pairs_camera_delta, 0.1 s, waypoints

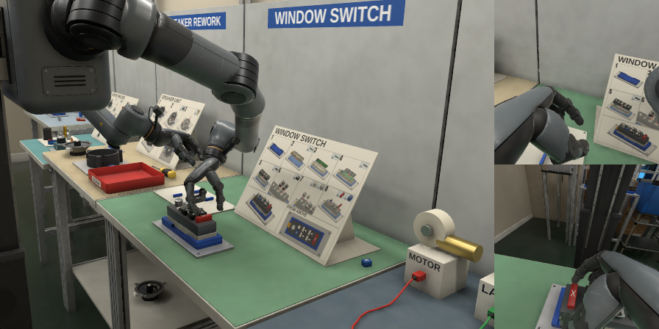R -104 113 1202, 24 96 -16, -90 16 -40, 32, tips 17 13 123, 26 79 125, 6 43 74, -13 40 67. L -156 -14 1392, 62 77 -11, -44 23 -87, 12, tips 17 -27 123, 25 -66 125, 6 -44 75, -13 -41 66. Base. Camera 521, 2 -97 -26

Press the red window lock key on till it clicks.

R: position x=+15 y=-3 z=+11 rotation rx=+0.1 ry=+0.1 rz=-0.3 grip=+1 thumb thumb_x=-1 thumb_y=+0 thumb_z=+0 index index_x=+0 index_y=+0 index_z=+0 middle middle_x=+0 middle_y=+0 middle_z=+0 ring ring_x=+0 ring_y=+0 ring_z=-1 | L: position x=+0 y=+1 z=+0 grip=-1 thumb thumb_x=+0 thumb_y=+0 thumb_z=+0 index index_x=+0 index_y=-1 index_z=+0 middle middle_x=+0 middle_y=+0 middle_z=-1 ring ring_x=+0 ring_y=+0 ring_z=-1 | base forward=+0 left=+0 turn_left=+0.0
